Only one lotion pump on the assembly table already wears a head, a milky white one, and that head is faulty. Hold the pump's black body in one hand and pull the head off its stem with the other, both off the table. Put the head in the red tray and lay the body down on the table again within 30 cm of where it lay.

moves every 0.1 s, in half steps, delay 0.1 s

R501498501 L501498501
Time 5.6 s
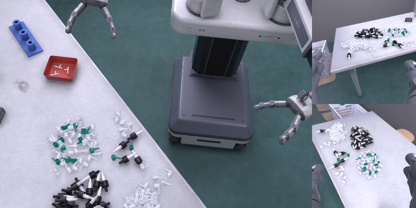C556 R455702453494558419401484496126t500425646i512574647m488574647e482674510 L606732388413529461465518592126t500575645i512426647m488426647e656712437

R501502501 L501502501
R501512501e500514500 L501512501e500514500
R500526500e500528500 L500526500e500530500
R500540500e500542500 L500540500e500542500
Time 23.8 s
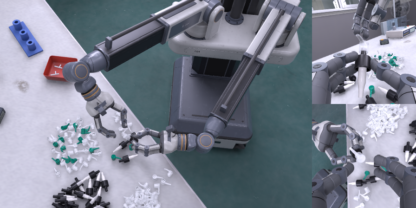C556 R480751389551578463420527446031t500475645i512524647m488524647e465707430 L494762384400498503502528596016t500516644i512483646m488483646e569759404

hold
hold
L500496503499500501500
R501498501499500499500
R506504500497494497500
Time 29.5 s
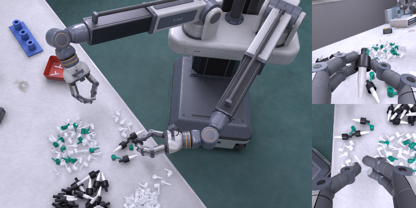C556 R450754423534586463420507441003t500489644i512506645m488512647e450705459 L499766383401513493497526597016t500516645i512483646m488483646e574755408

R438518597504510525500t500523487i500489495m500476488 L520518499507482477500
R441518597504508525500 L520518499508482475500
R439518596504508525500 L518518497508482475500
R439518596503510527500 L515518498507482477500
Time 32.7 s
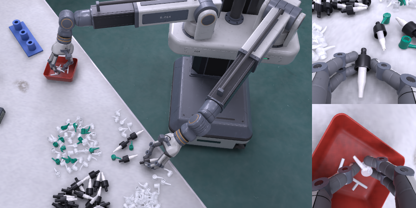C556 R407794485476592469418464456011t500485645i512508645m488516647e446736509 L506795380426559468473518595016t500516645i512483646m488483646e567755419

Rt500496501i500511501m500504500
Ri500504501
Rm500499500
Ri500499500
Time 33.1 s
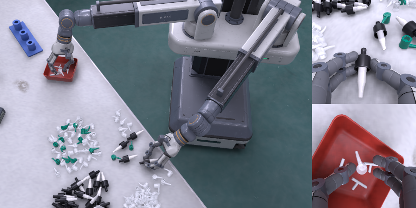C556 R407793485476592469418464456027t500478645i512522646m488522646e447736509 L506795380426559468473518595016t500516645i512483646m488483646e567756419

hold
hold
L500498500
hold
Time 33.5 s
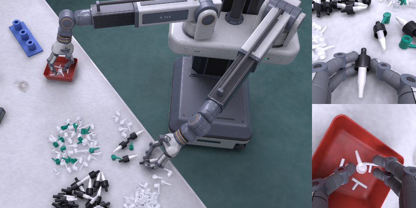C556 R407793485476592469418464456026t500478645i512521646m488521646e447736509 L506795380426559468473518595016t500516645i512483646m488483646e567756419

hold
hold
R501492501 Lt500483493i500515494m500516494
R501486501 Lt500501500i500501500m500501500
R503478503 Lt500501500i500499500m500499500
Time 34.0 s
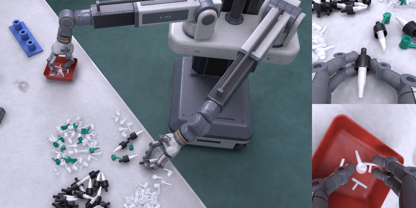C556 R407793485476592469418464456026t500478645i512521646m488521646e447736509 L506795379426559468473518595017t500517645i512483646m488483646e567756419

R506466505 Lt500501499i500497500m500497500
R512446508 Lt500502499i500496500m500496500
R519428512t500495500i500504500m500504500 Lt500507500i500492500m500492500
R532414515t500492500i500508500m500508500 L504492501t500509500i500492500m500490500
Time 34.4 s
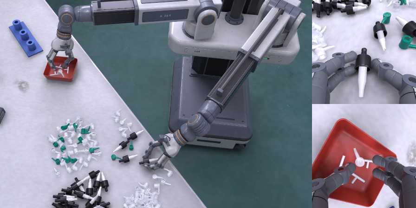C556 R409785486476592469418464456026t500478645i512522646m488521646e449727511 L506795380426559468473518595024t500521645i512480646m488479646e567756419

R542412519i500507500 L504486501
R536430516 L506478502t500504500m500497500
R523456510t500498500 L509468505
R510478504 L518448510
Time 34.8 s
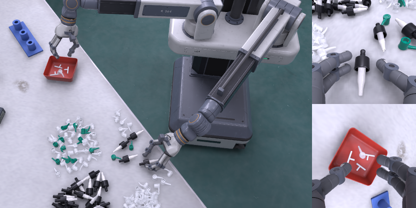C556 R415770489476592469418464456041t500471646i512528646m488528646e454717513 L506793380426559468473518595040t500529645i512473646m488471646e567754419

L528430517t500505500i500494500m500496500
L538416526t500508500i500492500m500493500
R501498501 L544414531
L537434527
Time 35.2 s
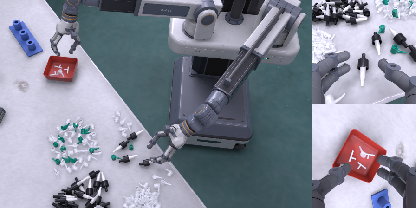C556 R416768489476592469418464456042t500470646i512529646m488529646e455715513 L512780383426559468473518595047t500533645i512468646m488468646e572743423

L522458520i500498500
L509480508
L503492503
hold
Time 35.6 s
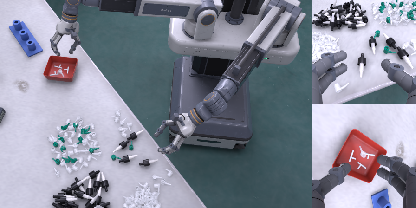C556 R416768490476592469418464456042t500470646i512529646m488529646e455715513 L517770387426559468473518595055t500537645i512465646m488465646e577735427

hold
hold
hold
hold
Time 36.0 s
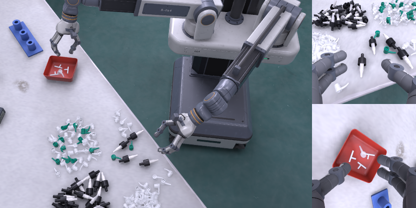C556 R416768490476592469418464456042t500470646i512529646m488529646e455715513 L517770387426559468473518595055t500537645i512465646m488465646e577735427

hold
hold
hold
hold
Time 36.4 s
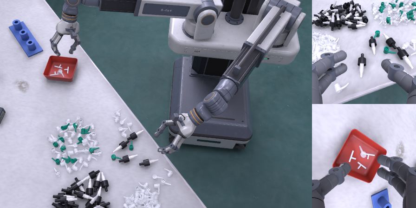C556 R416768490476592469418464456042t500470646i512529646m488529646e455715513 L517770387426559468473518595055t500537645i512465646m488465646e577735427

done
